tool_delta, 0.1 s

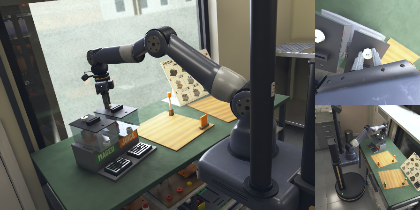R -285 400 1090, 0 100 0, -2 0 100, 27. Base. Camera 620, -5 37 93, 99 13 0

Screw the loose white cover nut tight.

R499500500500500499512 B500500500
